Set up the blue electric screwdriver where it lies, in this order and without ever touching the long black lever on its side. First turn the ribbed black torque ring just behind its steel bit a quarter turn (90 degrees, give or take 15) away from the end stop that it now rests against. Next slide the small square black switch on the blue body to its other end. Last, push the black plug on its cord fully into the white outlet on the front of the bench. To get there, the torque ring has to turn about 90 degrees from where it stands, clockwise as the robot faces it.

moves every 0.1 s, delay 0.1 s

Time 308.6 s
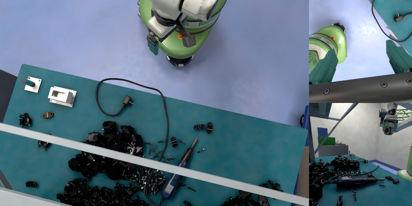C581 R503674326500600495428496431094e550635394

hold
R500502500
R500509500e500509500
R500518500e500518500
R500524500e500524500
R500526500e501526500
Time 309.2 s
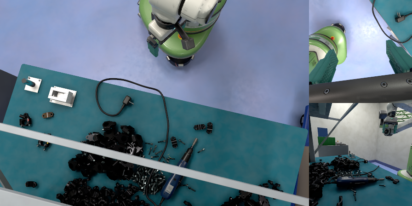C581 R503680326500600495428496431094e550639394

R500525500e501525500
R500522500e500522500
R500517500e499519500
R500511500e499513500
hold
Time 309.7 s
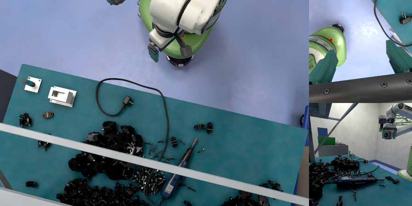C581 R503691326500600495428496431094e550651394

hold
hold
R500500501
hold
R500500500
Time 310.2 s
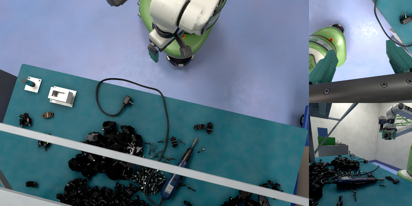C581 R503692326500600495428496431094e550652394

R500501498499500500500
R502502493497498499500
R505504486495497499500
R508506477493495498500e499500497
R510507469490494497500e498498495
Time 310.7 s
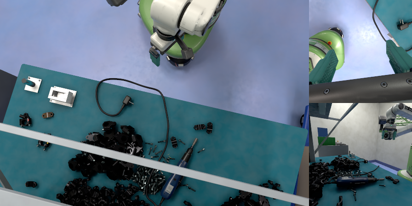C581 R505693320502599488431493428094e550653393

R514508463486493496500e498499495
R518508456483492496500e500503496
R522507451481492495500e499504493
R526505445479492494500e499504492
R529502442477493493500e499503493
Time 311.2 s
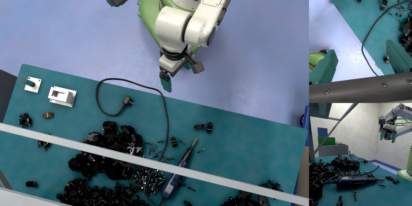C581 R514697299512592464439478424094e549654391

R531499440475494492500e498503491
R532494440474496491500e498503491
R532491441473499490500e498504491
R530487443473502488500e498504491
R525484446473505487500e498504491
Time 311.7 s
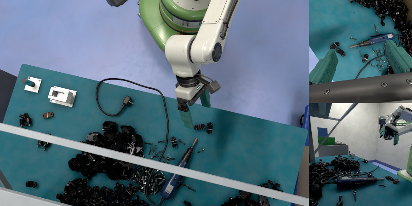C581 R530695268528565429439455435094e548655386

R519483450475509487500e497504489
R513485456477512487500e497504490
R506487462480515486500e497505490
R499491468483518485500e497506489
R492498474487521484500e497506489
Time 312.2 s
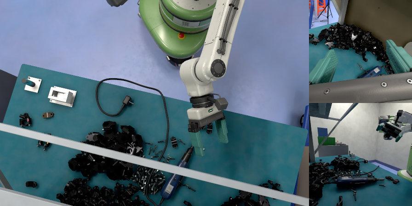C581 R538688244521525405418452470094e546657379

R487506480491522484500e497507490
R484514486496523484500e497508490
R484522492500523485500e497507491
R486527498503522485500e496503490
R487533502506521486500e496504490
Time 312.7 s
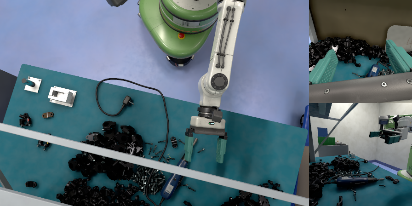C581 R530694236485514402403476511094e544660374

R490536507509519486500e497503493
R494537510511517487500
R498536512511515487500
R502534513511513488500e497503494
R503530514511510490500e498502495
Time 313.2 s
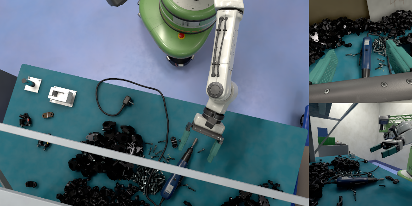C581 R527713240462537415408495539094e543662369

R505527513510508492500e497501496
R505521511509506493500e497500496
R505516509507505494500
R504510506505503496500
R502505503
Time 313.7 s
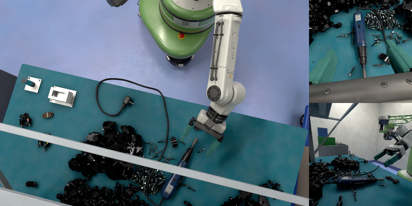C581 R530725246458555428414500550094e541663367

hold
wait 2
R500501500
R500507500e501508500
R500516500e501516500
R500522501e501521500
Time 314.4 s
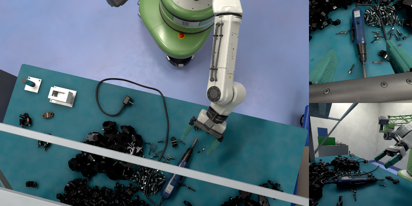C581 R530727247458556428414500550094e541664367

R500521500e500521500
R500520500e500521500
R500515500e500518500
R500508500e500511501
Re500504500
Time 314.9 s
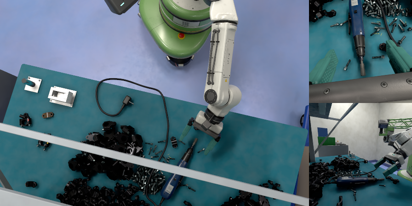C581 R530738247458556428414500550094e541675367

hold
hold
R501502499502501502460
R501504498504501505460
R502506497507501508460
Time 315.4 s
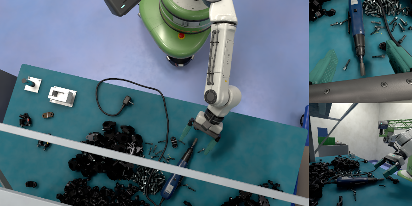C581 R530739247457556429414498551094e541676367

R504507497509501510500
R504509496510502511500
R503509494510502512460
R500511492510502511460
R497513491509501510464
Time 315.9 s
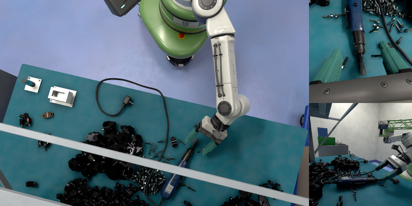C581 R532743244445557440418475551068e535686357

R494512491505501506500
R493510492502500502500
R494507494
R496505496e496504497
R497502498e498504499
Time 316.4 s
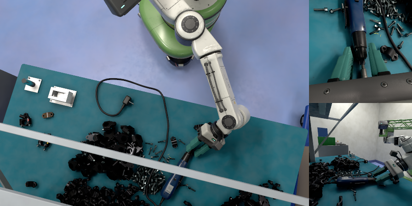C581 R529748240438557445422463549032e523695344

R499500499e500502500
hold
hold
hold
hold
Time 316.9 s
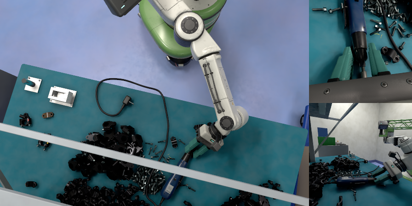C581 R528749240439557445421463549032e522696343

R500500500500500500480
hold
hold
hold
hold
hold
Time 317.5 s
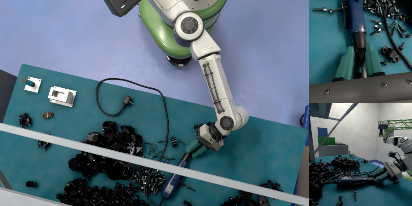C581 R528749239439557445421463549022e522696343

R501499500
R501498499498500497500
R500498500495499493500
R499499501493499489500
R499501502492499486500
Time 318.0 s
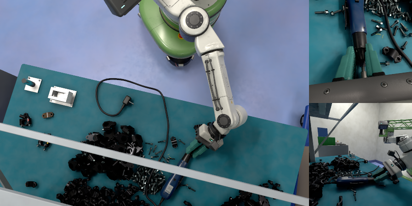C581 R528749239443558442419470550021e527694347

R499500502491499484500
R499500501491499483500
R500500501491499484500
R500500501491499484500
R499500501491499484500
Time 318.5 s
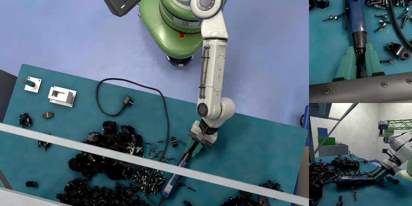C581 R527749240462561431414503551021e536683358

R499500502491500484500
R499500502491500484500
R499501501491500484500
R499501501493499487500
R500500501496499491510
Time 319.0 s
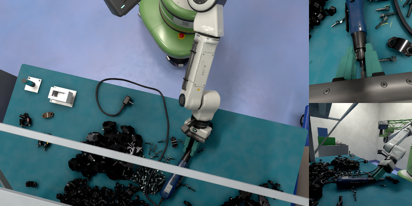C581 R527749240480557420419536546021e533669358

R500500501498500495500
hold
R501500500
hold
hold
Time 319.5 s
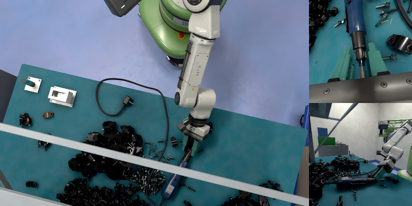C581 R527749240484555418421542544031e529664355

hold
R499500500502500503500
R500500500504500507500
R501500500507501511500
R500499499509501514500
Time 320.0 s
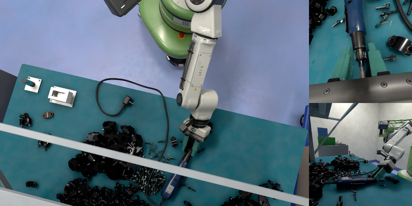C581 R527749240480558421419535546031e531666356

R501499499509501516500
R501499500509501516500
R502499500509501516500
R501499499509501516500
R500500500509501516500
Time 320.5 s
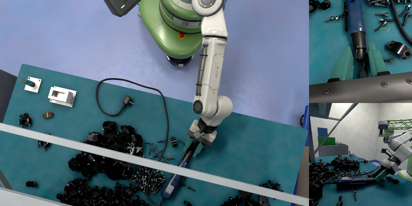C581 R528749240462562431414503551031e537681359

R500500500510502516500
R500499499510502516500
R500500499509501516500
R501500500507500513500
R500501501505500509500
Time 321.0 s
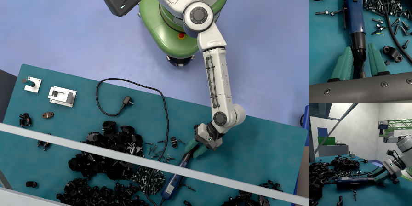C581 R528749239443558443419470550031e530693350

R500500501503501505500
hold
hold
R500499500500500499481
hold
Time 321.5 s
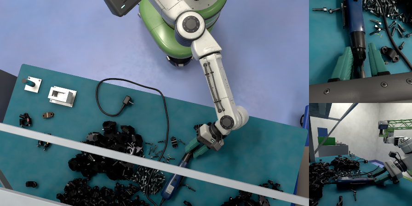C581 R528749240438557445422463550031e523696344

hold
R500500500
hold
hold
hold
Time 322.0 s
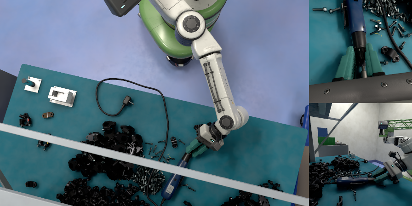C581 R528749240439557445421463550022e523696344

R500499499498499497500
R499499499496499493500
R499499500493499489500
R499499500491499486500
R499499501490499485500
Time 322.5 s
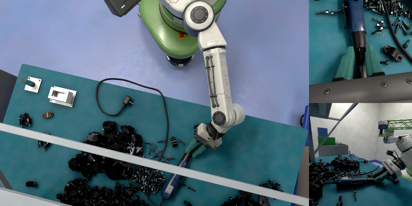C581 R528749239447560440417476551022e530692351

R499500501490500484500e512477516
R499500501491500484500
R499500501491500484500
R498500502491500484500
R498500502491500484500
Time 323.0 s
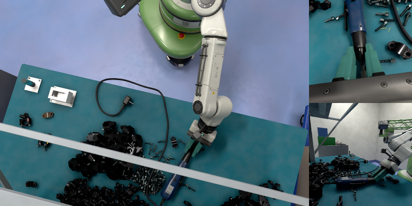C581 R527749240466561429414511550021e536680359

R499501501491500484500
R499501501492500485500
R500501501493500487500
R501501500495499491500
R501501500498499495500
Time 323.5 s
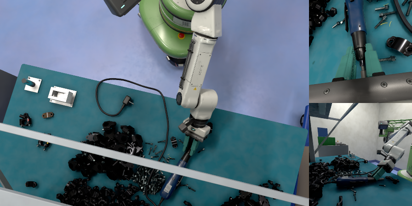C581 R526749240482556419420540545021e531666357

hold
hold
R502500500501500500510
hold
hold
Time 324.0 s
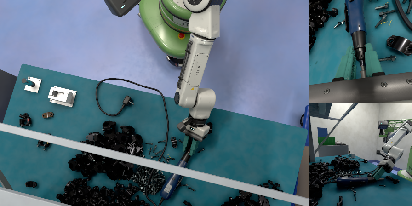C581 R526749240483555418421542545021e530664355

hold
hold
hold
hold
R499500499502500503500
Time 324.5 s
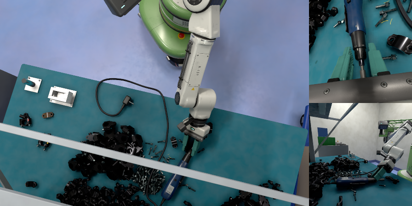C581 R527749240483556419421542545031e530664355

R499500499504501506500
R500500499506501510500
R500499499508501513500
R501499499509501515500
R501499500509501516500
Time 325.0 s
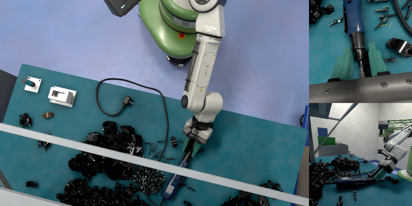C581 R527749240473560425416524549031e534672358

R501499500508501515500
R501499500508501515500
R500500499509501515500
R500500500509501515500
R500500500507501512500
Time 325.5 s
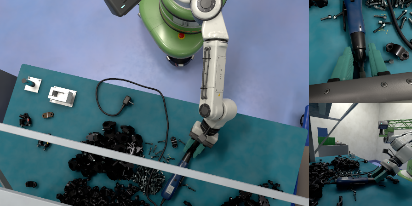C581 R527749240455562435415492552031e536686357

R500500500505501509500
hold
R500500500501500501500
hold
hold
hold
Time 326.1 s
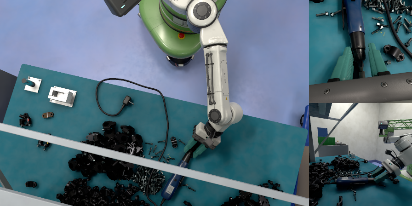C581 R527749240448560440417480551031e533691353

R501499499
R502499499500499500480
R502500499
hold
hold
hold
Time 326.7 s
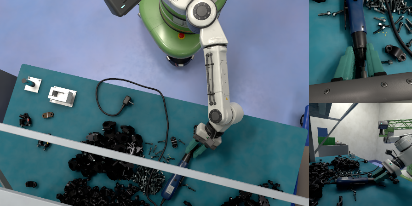C581 R528749239448560439416480551022e532691353

hold
hold
R499499500498500497500
R499499500496500494500
R499499500494500491500
R499500500493499488500
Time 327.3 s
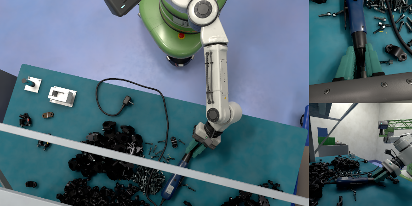C581 R528749239451561438415485551021e534689355

R499500500492499486500
R499500501492499486500
R499500501492500486500
R499500501492500486500
R499500501492500486500
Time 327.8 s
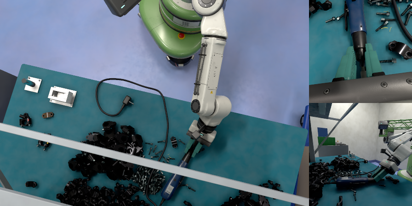C581 R528749239467561428414512550021e537679360

R498500501493500487500
R499500500494500489500
R500500500496500492500
R500500500498500496500
R500500500499500498500
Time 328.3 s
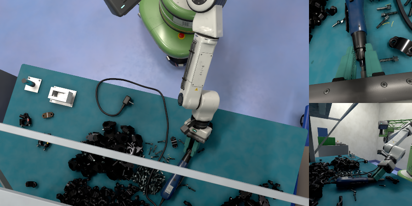C581 R527749240480557420419536546021e532667357

hold
hold
R500500500500500500510
hold
hold
hold
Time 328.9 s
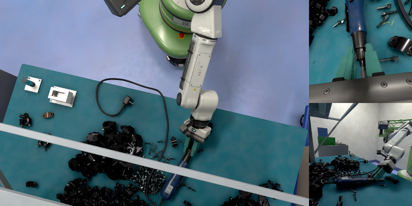C581 R527749240481557420419538546021e531667356

hold
R500499500
R500498501
R502494506501500502500
R503490510503500504500
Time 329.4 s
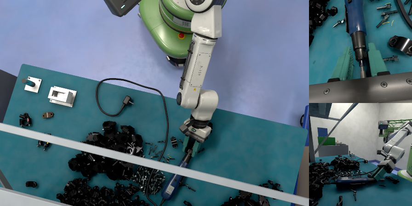C581 R527749240481557420419538546031e531666356

R501485505505501509500
R495482494507502514500
R493482483508502517500
R489483474508501517500
R483487465506501515500
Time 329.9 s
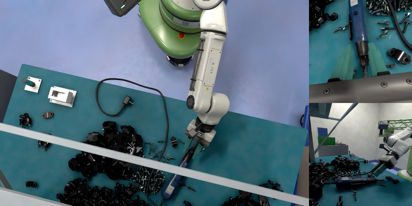C581 R526740237467560427415514550031e537674361

R477491459503501511500
R478496464501501506500
R484498474
R493499486
hold
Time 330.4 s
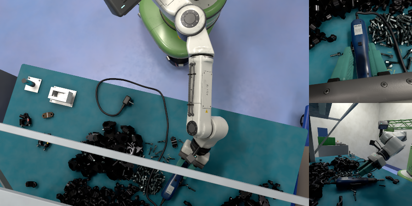C581 R516737220458558430415500552031e523686344

hold
hold
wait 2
R499501497498500501486
R497504495497500502469
R495507492496500503500
